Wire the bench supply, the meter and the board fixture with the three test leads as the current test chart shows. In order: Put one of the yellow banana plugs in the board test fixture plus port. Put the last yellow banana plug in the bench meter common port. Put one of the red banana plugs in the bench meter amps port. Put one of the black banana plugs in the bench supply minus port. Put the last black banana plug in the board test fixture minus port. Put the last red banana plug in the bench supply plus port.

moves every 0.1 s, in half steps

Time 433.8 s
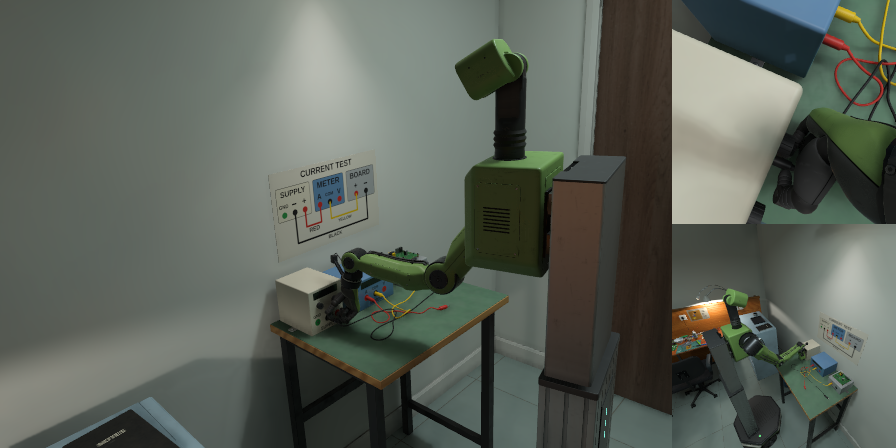C517 R482697616431566470550574546009t515530606i518564608m507544569r490541561e565648577

R527486490m499500505r500500505
R548472492498508496500r500500503
R562456499495516492500t501500500i500499500m500500502
R578446522497524488500r500500501
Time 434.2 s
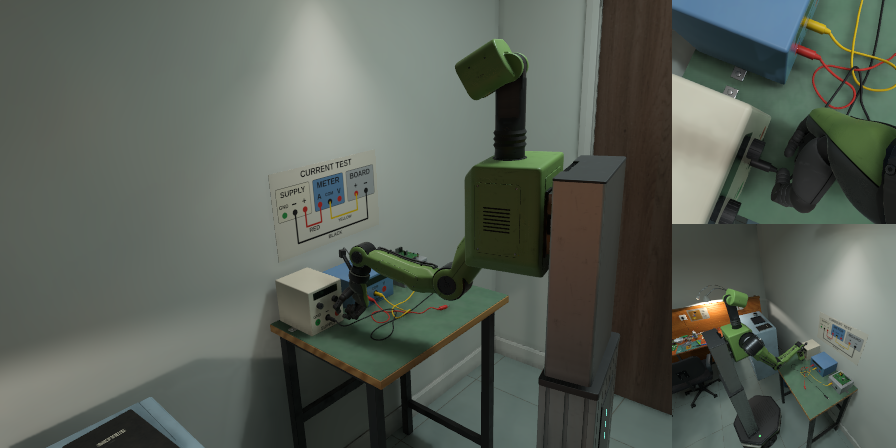C517 R491692615431567472554573542008t517531607i518564608m506543574r490540565e571652575

R588446545501528486500
R593456565505532484500
R596470575509532483500
R599486581513530483500
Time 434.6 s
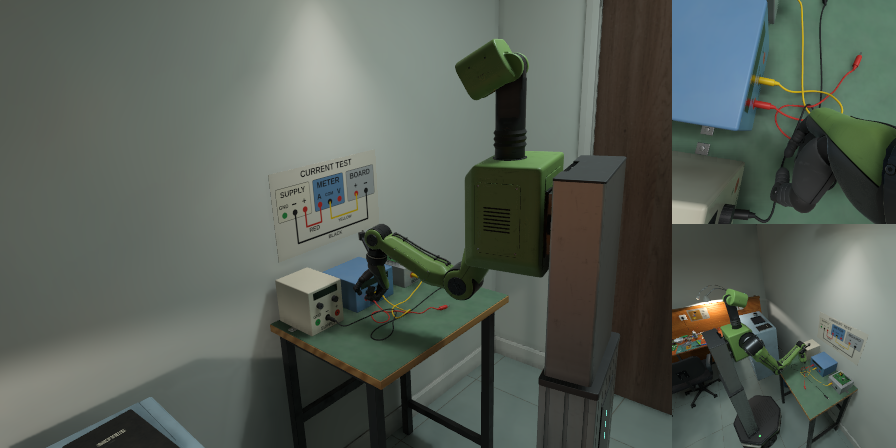C517 R510683627434574489569566531008t517531607i518564608m506543574r490540566e580654581

R599496583515528485500
R599502585515528483500
R599506583515528483500
R601508582515528483500
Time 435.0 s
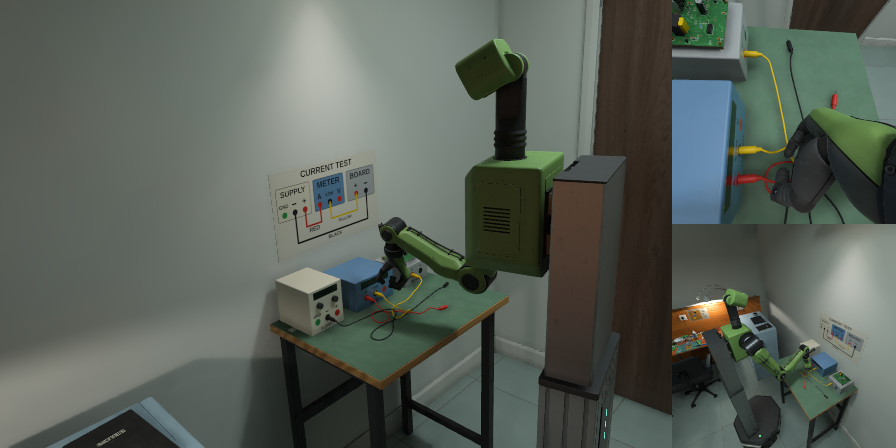C517 R530683644443582509581554522008t517531607i518564608m506543574r490540566e592655591

R601508580515528481500
R600508579513528481500
R600510579510530479500
R600512579508532479500
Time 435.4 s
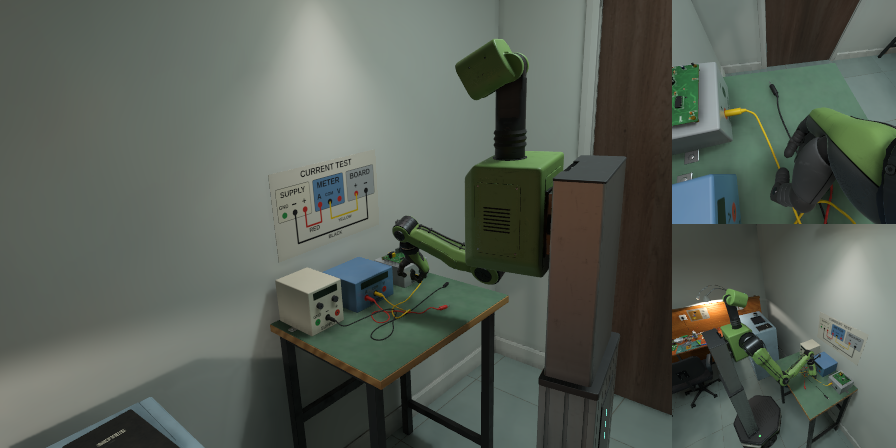C517 R551686661458587527591541509008t517531607i518564608m506543574r490540566e603652600

R602514576506536477500
R600522571502544478500
R595530561496550478500
R574534544492552481500
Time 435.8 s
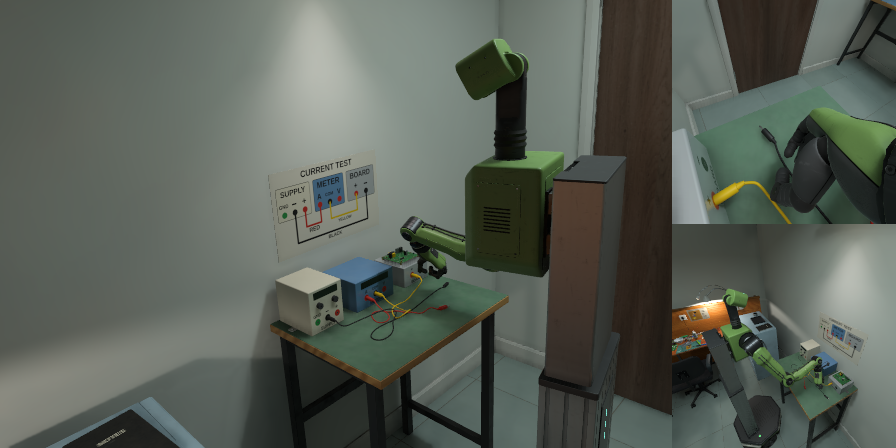C517 R572690676482591537595526481008t517531607i518564608m506543574r490540566e606646610

R550532528489548485500
R527522514489542489500
R514514505489534493500
R504506500492526495500
